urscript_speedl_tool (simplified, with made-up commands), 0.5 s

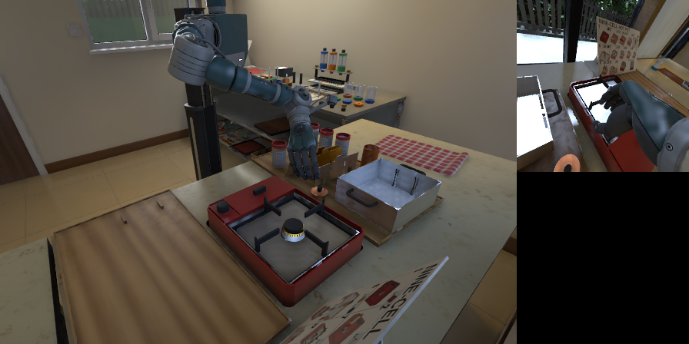R 152 384 659, 28 93 -24, -24 -18 -95, 35, tips 15 22 125, 21 73 125, 4 71 125, -13 71 122, -28 76 109. Base. Camera 1277, -1 50 86, 100 2 0

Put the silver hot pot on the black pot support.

speedl(in_tool([0.117, -0.115, 0.024, 0.14, -0.15, -0.65]), a=5)
rq_move(186)
set_thumb([0.001, 0.012, -0.002])
set_index([0.001, -0.005, -0.001])
set_middle([0.000, -0.004, -0.001])
set_ring([0.000, -0.003, 0.000])
set_little([0.000, -0.006, 0.000])
set_base([0.000, 0.000, 0.000])
